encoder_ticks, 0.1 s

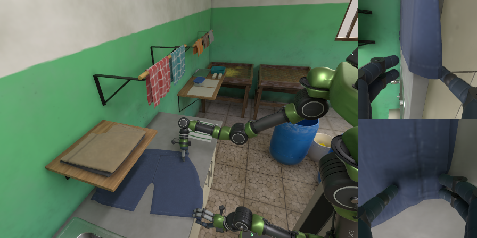R joints 3 43 54 40 -104 84, 696 -181 928, 0 -1 -100, 19 -98 1, 59, tips 0 -38 146, 12 39 147, -12 39 147. L joints -6 -24 117 -4 -55 6, 510 196 907, 98 -1 -21, -21 0 -98, 53, tips 0 35 146, 12 -35 147, -12 -35 147. Torso joints 657. Base. Camera 392 667 1838, 30 -77 -56, -94 -33 -5
2077,2538,2657,2499,868,3000,59,0,-38,146,12,39,147,-12,39,147,1981,1774,3383,2003,1418,2120,53,0,35,146,12,-35,147,-12,-35,147,657,0,0,2048

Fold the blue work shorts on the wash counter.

2079,2539,2649,2502,871,2996,40,0,-25,144,12,27,146,-12,27,146,1982,1774,3385,2004,1417,2119,46,0,33,146,12,-33,147,-12,-33,147,657,0,0,2048
